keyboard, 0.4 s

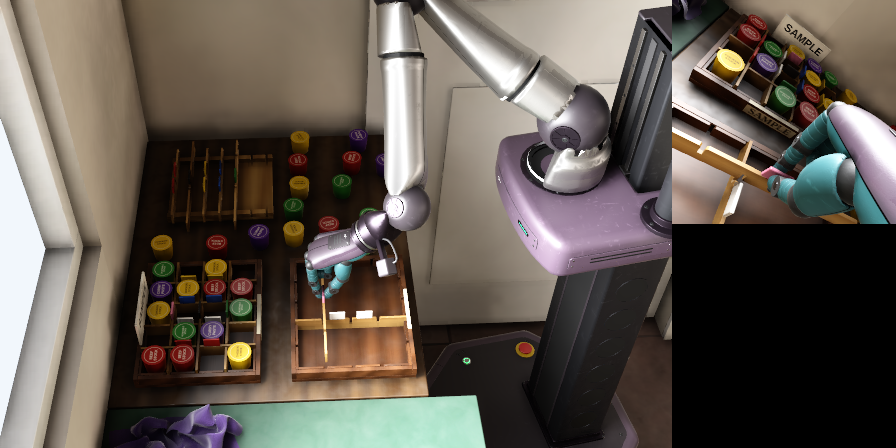R -19 1204 997, -10 99 -2, -99 -10 4, 0, tips 15 40 124, 16 53 126, 6 45 62, -10 43 56, -22 41 51. Base. Camera 1287, 0 72 69, 100 0 0

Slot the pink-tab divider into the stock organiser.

> f11
